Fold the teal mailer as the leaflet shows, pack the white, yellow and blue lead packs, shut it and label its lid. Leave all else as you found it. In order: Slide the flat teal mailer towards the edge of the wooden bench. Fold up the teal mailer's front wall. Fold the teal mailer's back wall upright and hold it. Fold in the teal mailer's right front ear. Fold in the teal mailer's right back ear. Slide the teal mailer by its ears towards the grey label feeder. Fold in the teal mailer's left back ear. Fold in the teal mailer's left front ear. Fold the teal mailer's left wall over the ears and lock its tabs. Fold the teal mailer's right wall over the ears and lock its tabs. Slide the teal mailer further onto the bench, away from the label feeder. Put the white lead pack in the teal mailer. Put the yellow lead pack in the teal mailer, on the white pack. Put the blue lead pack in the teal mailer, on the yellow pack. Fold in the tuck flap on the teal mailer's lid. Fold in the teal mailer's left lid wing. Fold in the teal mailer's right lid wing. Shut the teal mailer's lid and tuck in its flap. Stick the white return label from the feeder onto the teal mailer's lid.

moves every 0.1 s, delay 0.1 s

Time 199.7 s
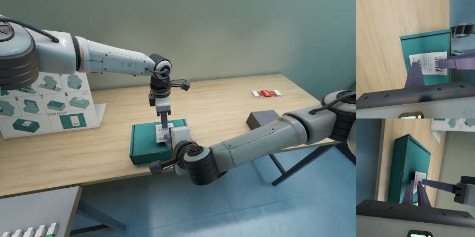C546 R486607331468563570490424564012e579544299 L482612351500600500516500401000e431517304 E501546

R526499501500515500500
R527504507500516500500
R524507507500514500500
R517510506500508499500
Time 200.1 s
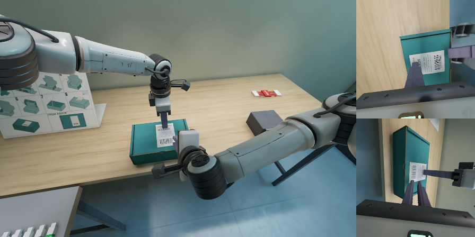C546 R496605328480563575501424564012e580546298 L482612351500600500516500401000e431517304 E501546

R509513506
R505514506
R505513506e503500499 L500504498
R504511504e501499500 L501505489
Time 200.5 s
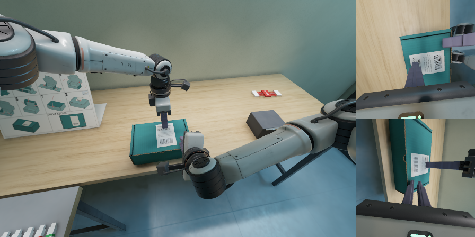C546 R501610331485563577505423564012e581549297 L482612351500600500516500401000e431517304 E501546

Re501500500 L503505478
R504509504 L504505472
R504509504499501499500 L505505471
L505505471
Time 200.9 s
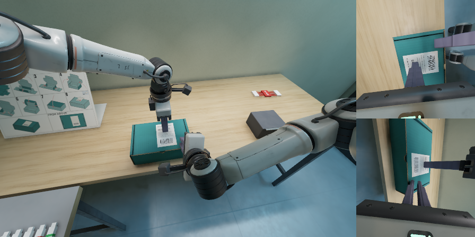C546 R501611331485562577505423563011e581548298 L483612345500600502516502401000e429513303 E501546

L505505471
L505505470
L504505473
L503504482
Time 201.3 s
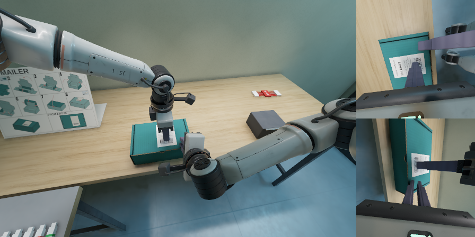C546 R501611331485562577506423564011e581548298 L485613334500600502516502401000e427509302 E501546

L501504491
hold
hold
R507494504498502499540 L498483498498500500540
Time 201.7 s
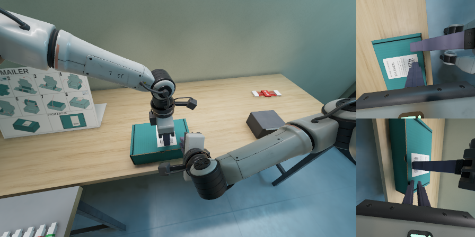C546 R501611331485562577506423563011e581548298 L486613330500600502516502401000e427508301 E501546

R510480505498503499540 L492463498498500499540
R511476504498503500540 L478461502500500494540e464480484
R512482502498503500540 L464473502501500491540
R513486502498503499531 L456480503501500489540
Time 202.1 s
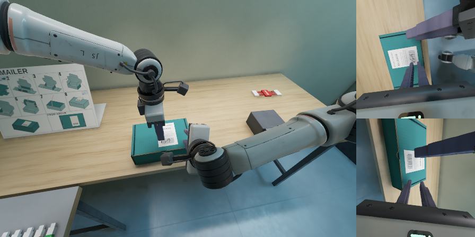C546 R505603332488565575508425566039e584544297 L479600329506600501516500401023e418502297 E501546

R514487503497504499500 L454482504501500489526
R514487503497504500500 L454481504502500489500
R513488503498504500500 L458483503501500490500
R508493501 L474490502
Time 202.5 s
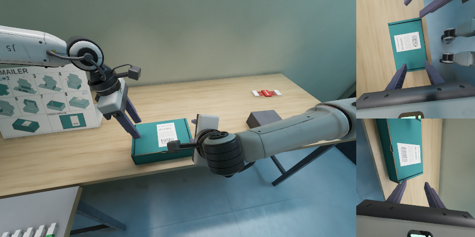C546 R511597333493568573511428568060e589539295 L459591331523597504516500401060e391503284 E501546

R503498501 L491497501500500499500
hold
hold
hold
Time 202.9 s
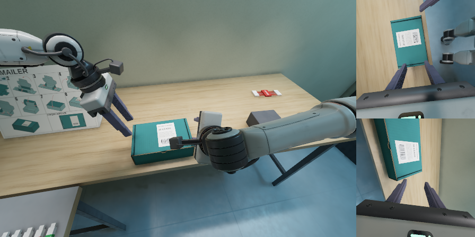C546 R513596334494568573512428568060e590538295 L454590331526596504515500401060e384506279 E501546

hold
hold
hold
hold
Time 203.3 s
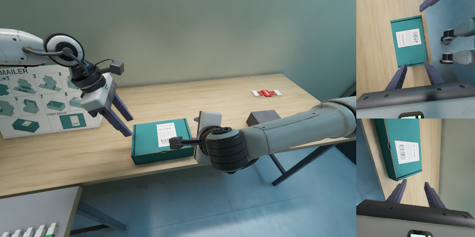C546 R513596334494568573512428568060e590538295 L454590331526597504516500401060e384506279 E501546

hold
hold
hold
hold
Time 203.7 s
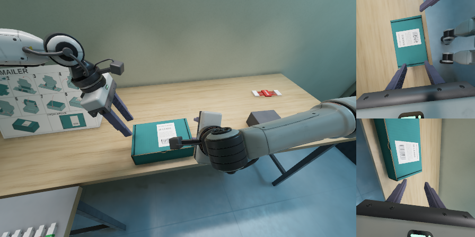C546 R513596334494568573512428568060e590538295 L454590331526597504516500401060e384506279 E501546

done
